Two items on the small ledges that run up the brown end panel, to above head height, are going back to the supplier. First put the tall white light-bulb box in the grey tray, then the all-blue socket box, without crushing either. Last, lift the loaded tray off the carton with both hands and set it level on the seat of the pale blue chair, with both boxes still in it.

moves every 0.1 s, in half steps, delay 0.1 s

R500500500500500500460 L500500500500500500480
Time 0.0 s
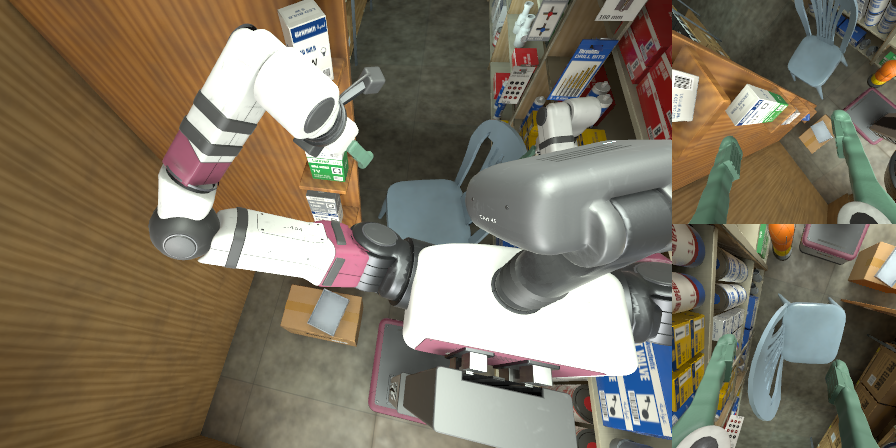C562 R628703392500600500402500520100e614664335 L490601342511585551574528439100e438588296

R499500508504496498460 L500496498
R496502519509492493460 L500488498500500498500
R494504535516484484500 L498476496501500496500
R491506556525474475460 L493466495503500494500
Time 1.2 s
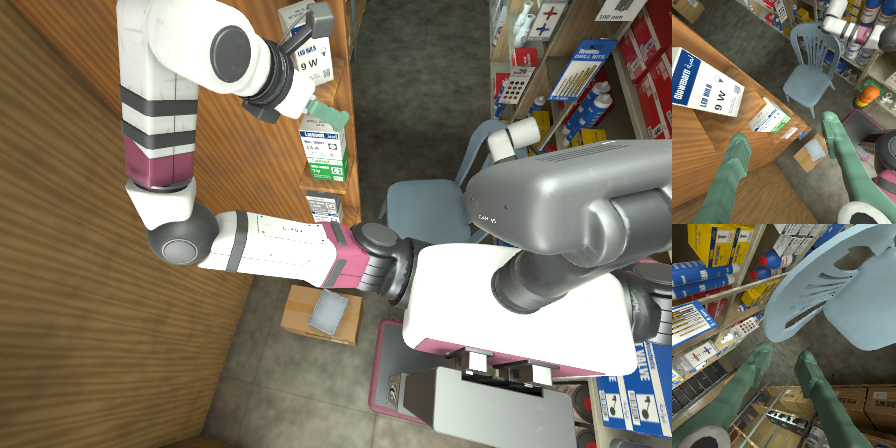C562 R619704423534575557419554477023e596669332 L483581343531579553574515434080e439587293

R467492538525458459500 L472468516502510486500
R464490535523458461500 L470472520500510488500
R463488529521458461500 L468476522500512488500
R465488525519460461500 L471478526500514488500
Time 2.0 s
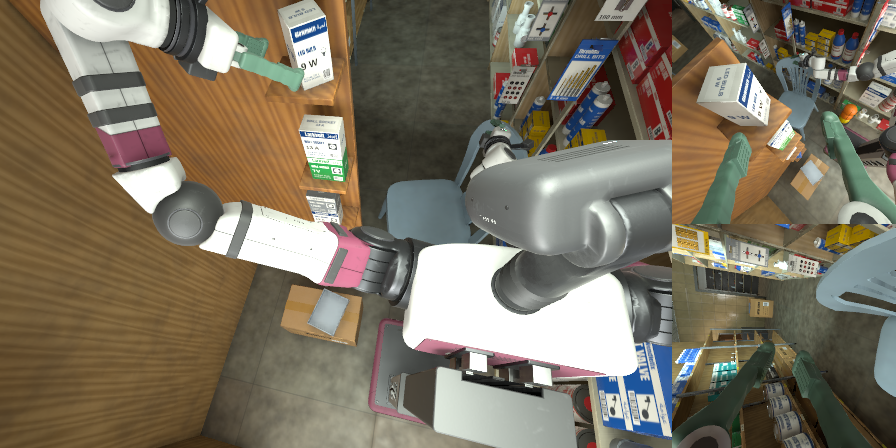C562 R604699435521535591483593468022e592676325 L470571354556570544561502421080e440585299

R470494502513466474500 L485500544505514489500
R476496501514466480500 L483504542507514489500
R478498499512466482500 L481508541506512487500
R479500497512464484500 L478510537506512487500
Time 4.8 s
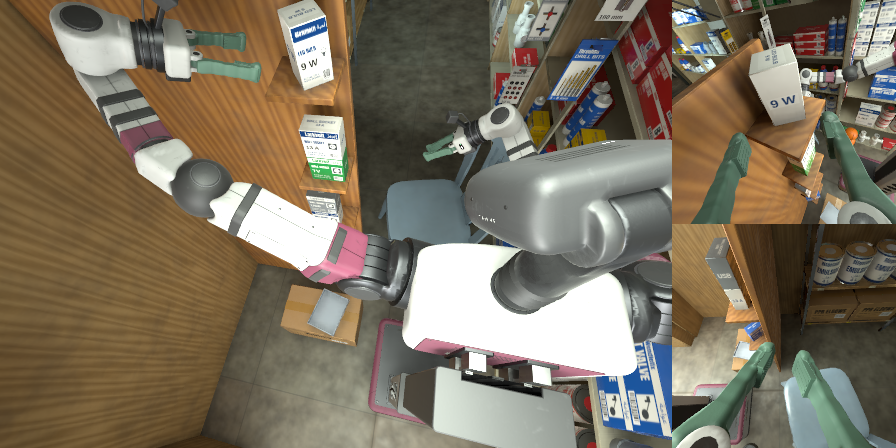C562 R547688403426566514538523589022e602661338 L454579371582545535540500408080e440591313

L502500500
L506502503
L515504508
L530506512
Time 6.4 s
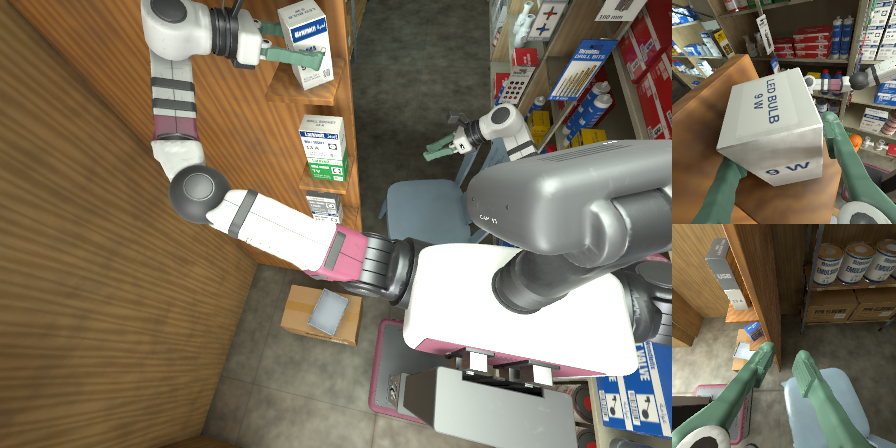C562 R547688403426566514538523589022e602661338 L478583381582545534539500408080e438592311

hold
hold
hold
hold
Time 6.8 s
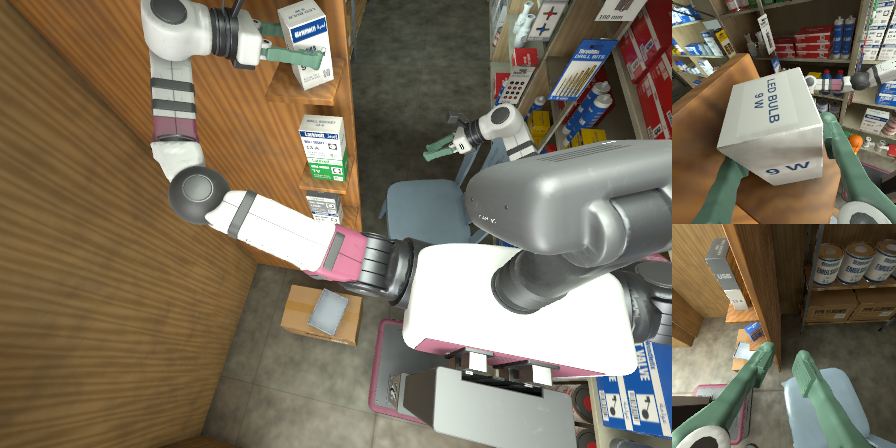C562 R547688403426566514538523589022e602661338 L478583381582545535540500408068e438592311

hold
hold
hold
L500494500
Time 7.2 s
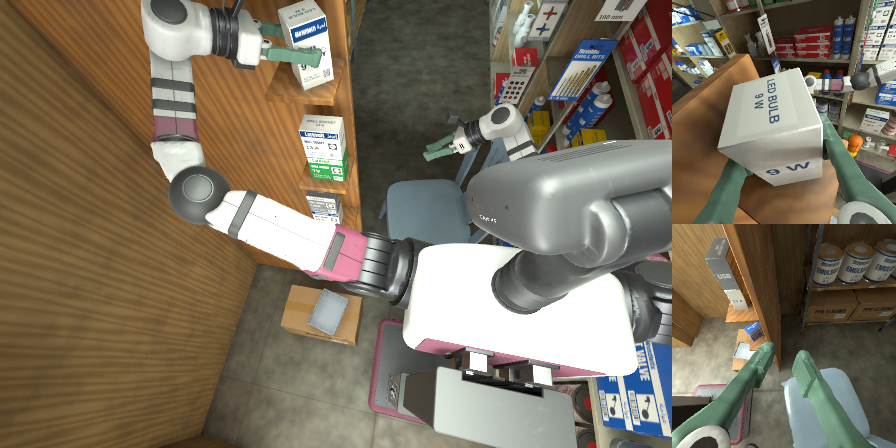C562 R547688403426566514538523589022e602661338 L478583381582545535540500408063e438592311

L500488500
L500478498
L502474498
L504478498
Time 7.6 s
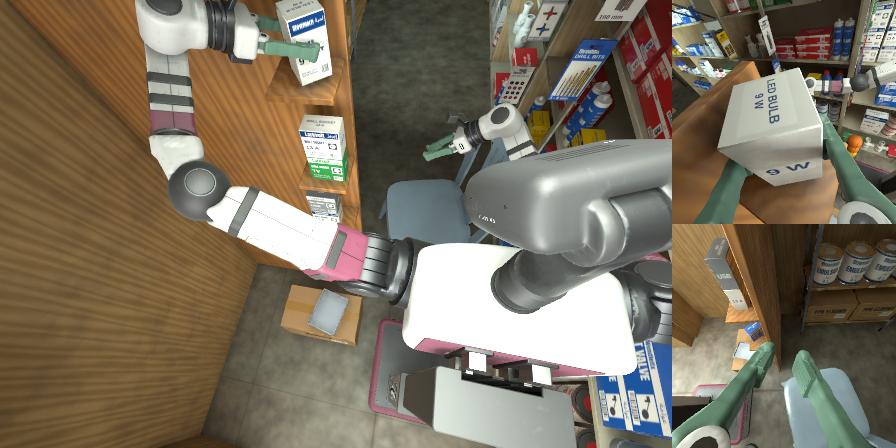C562 R547688403426566514538523589022e602661338 L478579381582546535539500408063e441588311

L502484500502500500500
L500490500
hold
hold
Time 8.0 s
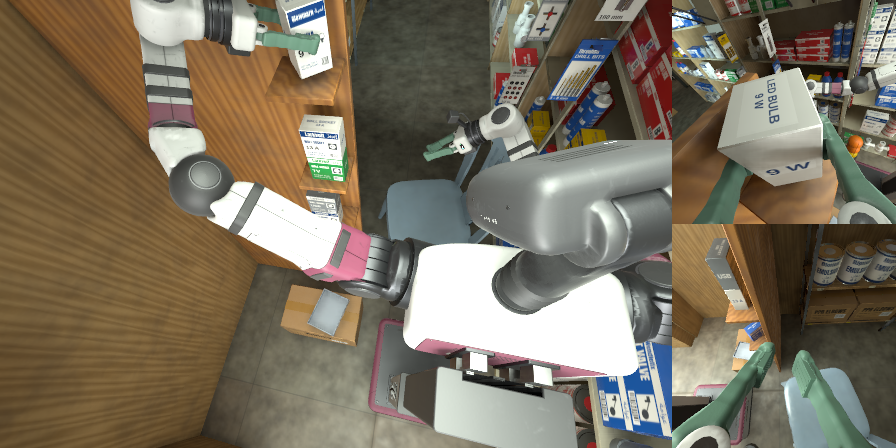C562 R547688403426566514538523589022e602661338 L479577380582545535539501408063e442586311

hold
L489498493
L476496489
L458496483498498502500
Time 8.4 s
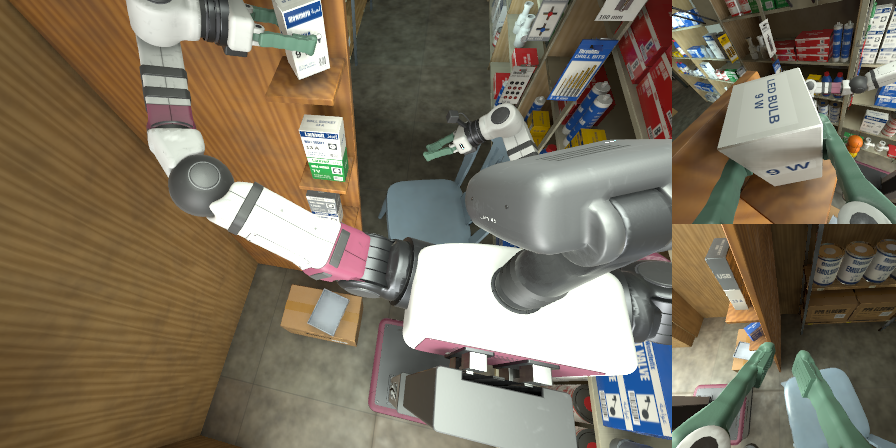C562 R547688403426565514538523589022e602661338 L476577380582545535539500408063e442587311

L443496479497494504500
L441494483495486509500
L446494487494480513500
L452494490490474515500
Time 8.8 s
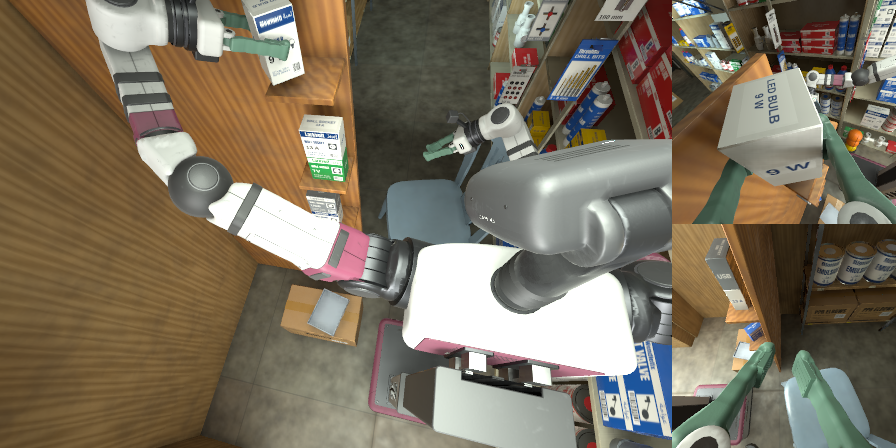C562 R547688403426566514538523589022e602661338 L465576376577550540546500411063e441587311

L455492492490470513500
L454490490490468513500
L452490488489466511500
L452490486489466509500
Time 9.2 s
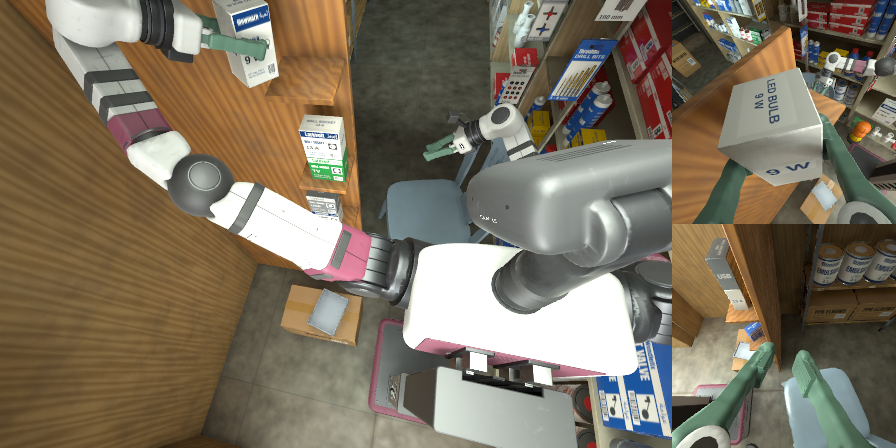C562 R547688403426565514538523589022e602661338 L454574374561560552565499424063e443584310

L451490482491466505500
L451488480490466503500
L453488478490466503500
L457488477492468503500
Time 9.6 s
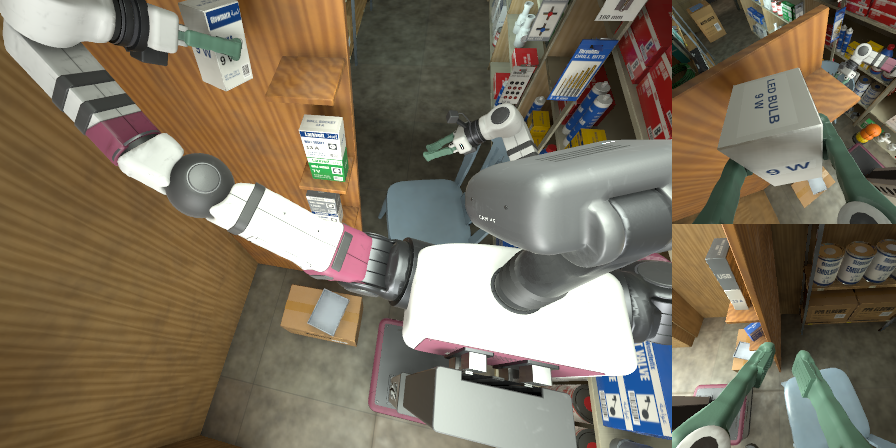C562 R547688403426566514538523589022e602661338 L443572370544566561583496444063e444582308

L461488477492470501500
L471492479494476499500
L482496488496486500500
L491498495498494500500
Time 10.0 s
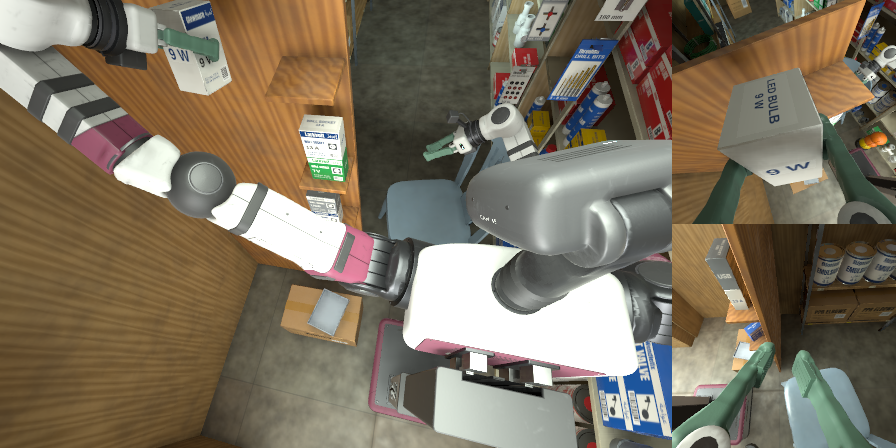C562 R547688403426565514538523589022e602661338 L435570366532569565592494461063e446579307

hold
L500500500
hold
hold
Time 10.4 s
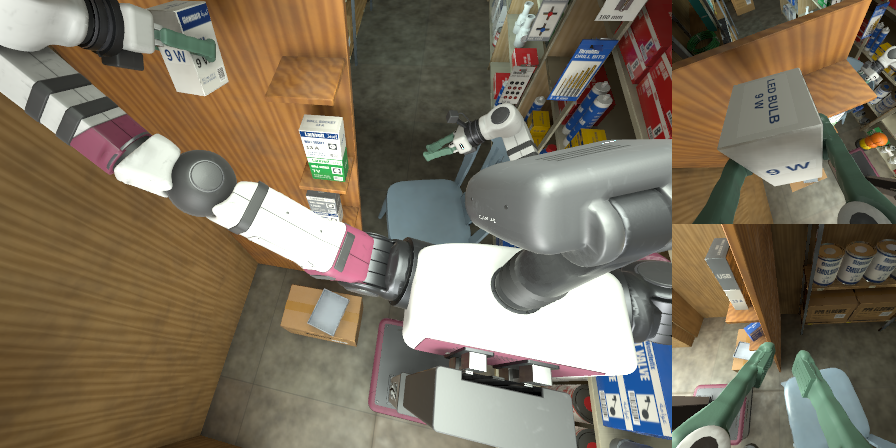C562 R547688403426566514538523589022e602661338 L434570366531569565593494463063e446579307

L499506504
L490524515500506498500
L480550531500512496500
L468580546501516494500
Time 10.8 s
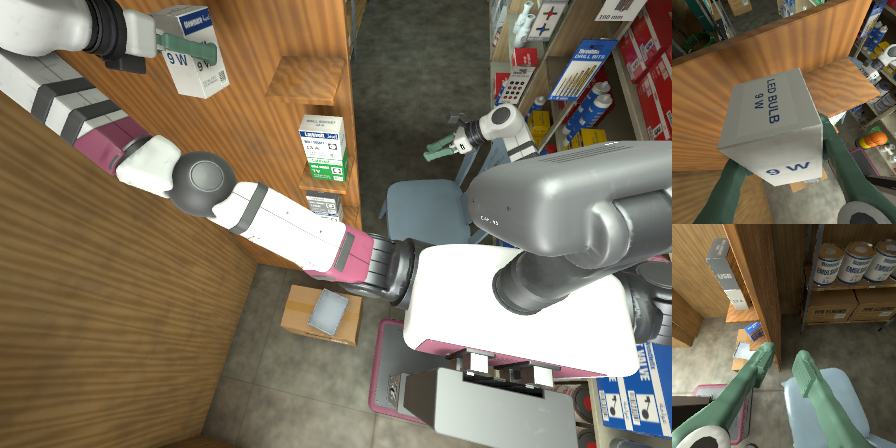C562 R547688403426565515538523589022e602661338 L433573368533569564591493460063e445580308

L456606554503518492500
L448630551505518489500
L445650543506516487500
R500498498 L447666529510514487500
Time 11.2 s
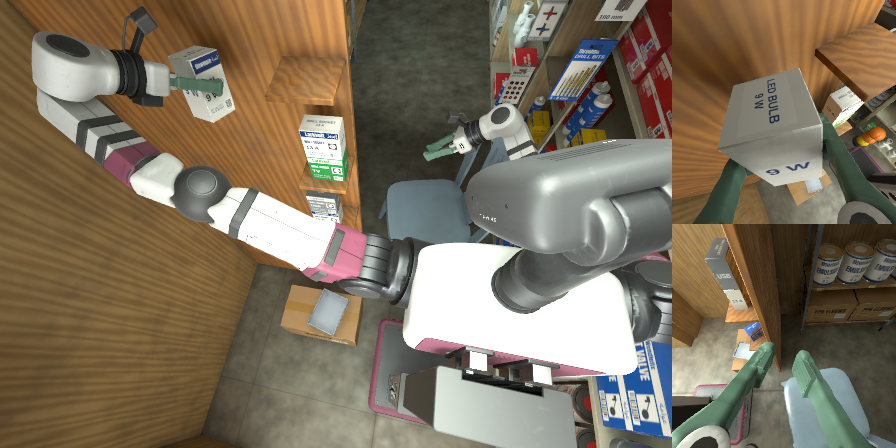C562 R547688403426566514538523589022e602661338 L422603380548564560584487447063e435600314

L449674510510508487500e465608496
L451674494510502487500e473606479
L455666477511498491500
L462652467511494493500
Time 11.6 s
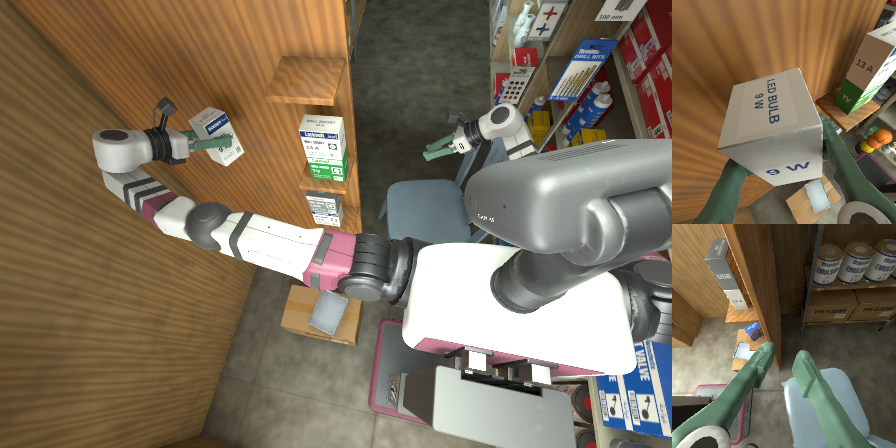C562 R547688403426566514538523589022e602661338 L413637380556554562580483442063e430618312

L469632460509492495500
L479604458506492497500
L486574468502492498500
L494542481
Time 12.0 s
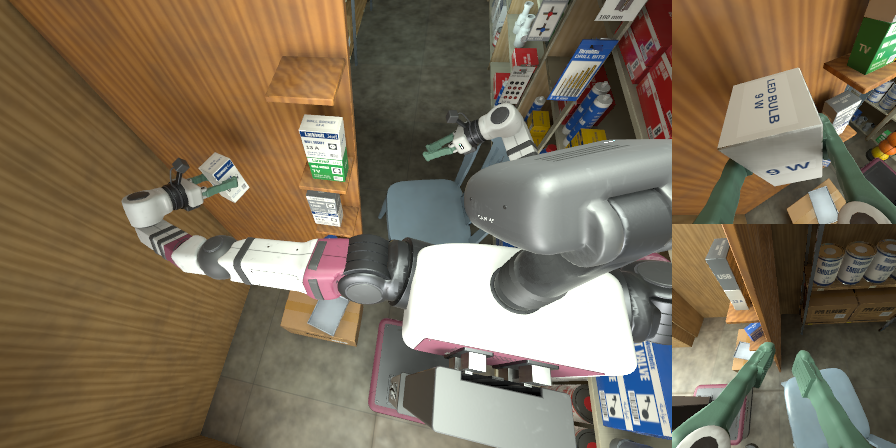C562 R547688403426566514538523589022e602661338 L406666371555547569583483446063e428638303

L499516492500498500500
hold
hold
hold
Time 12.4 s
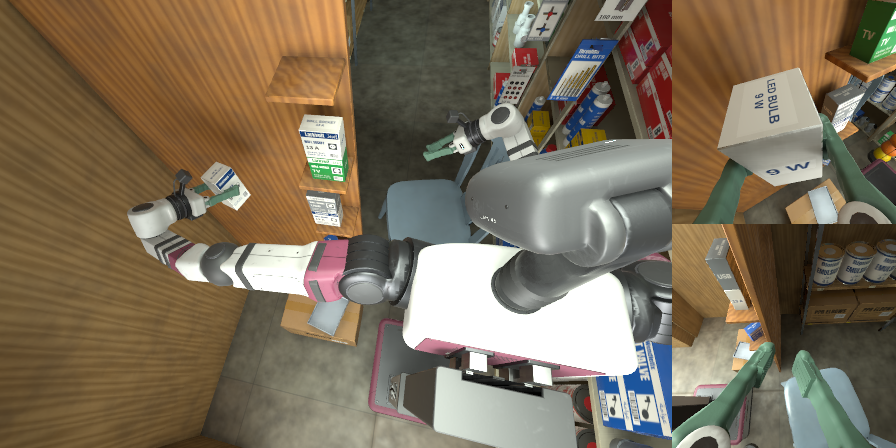C562 R547688403426566514538523589022e602661338 L406668370554547570583483447063e428639301

hold
hold
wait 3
L499512504500496502500
L498530512500492504500
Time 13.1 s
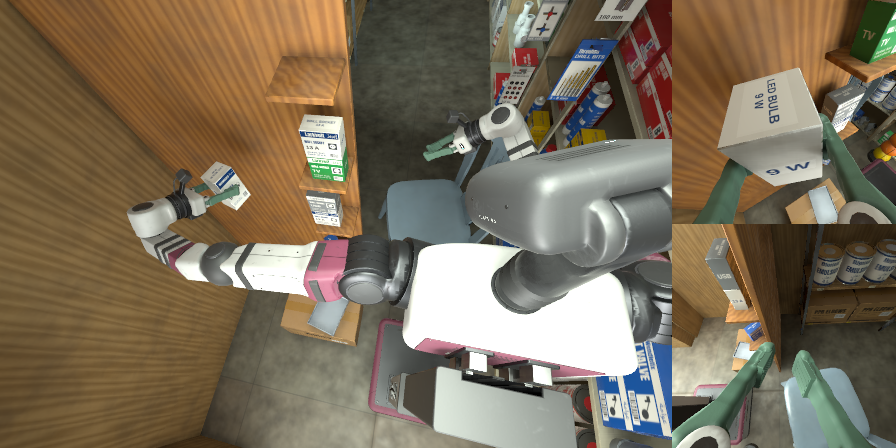C562 R547688403426566515538523589022e602661338 L406668371554547570583483447063e428639301

L496556519501486506500
L495578525501480508500
L497588527499474510500
L499592526499472510500
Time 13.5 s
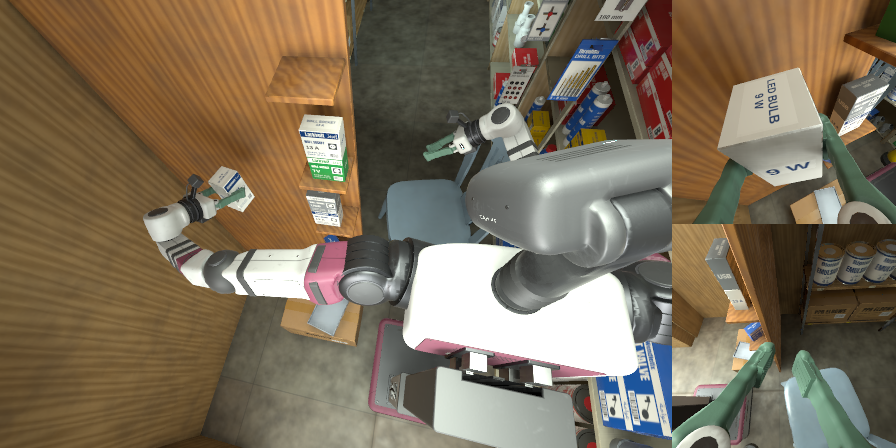C562 R547688403426566514538523589022e602661338 L405679374545549575588487455063e429643298

L504592520497470508500
L508590517497466506500
L511586511495466505500
L517582506495466505500
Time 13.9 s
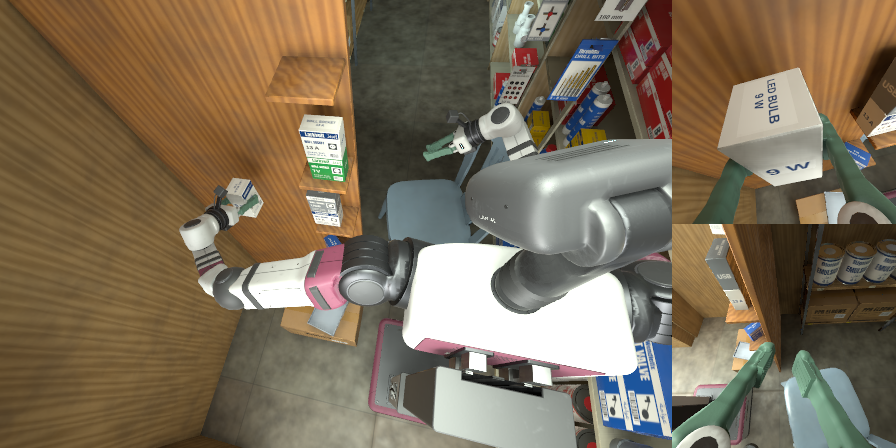C562 R547688403426566514538523589022e602661338 L406699380524552582597492476063e431651291

L520576500495464505500
L523568493495464505500
L525554489495466505500
L523540487497466506500
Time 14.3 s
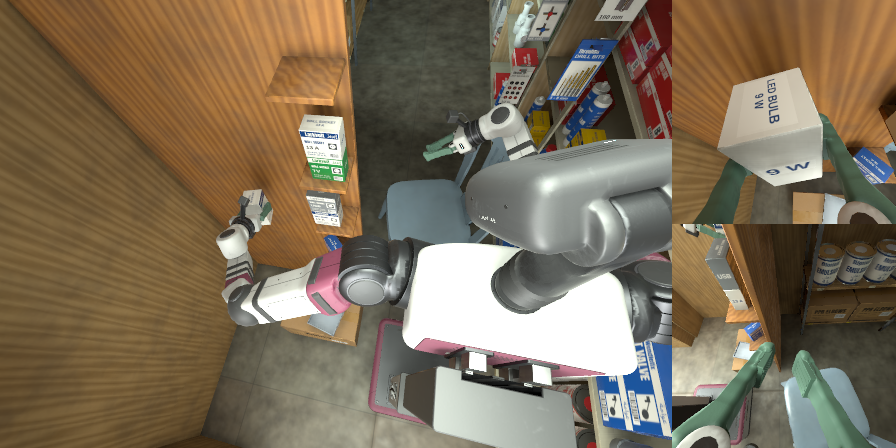C562 R547688403426566514538523589022e602661338 L411718380498556583600495506063e437663283

L520524483499466508500
L518514480501466508500
L518508468501466508500
L523504455501464506500
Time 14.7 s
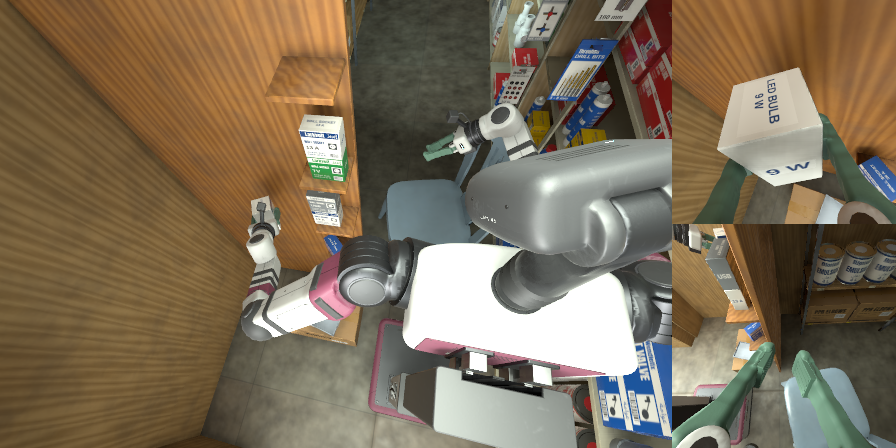C562 R547688403426566514538523589022e602661338 L415723376474555579595500531063e443669277

L527502440502464504500
L530500432504466503500
L529500424506466503500
L526500420506466503500
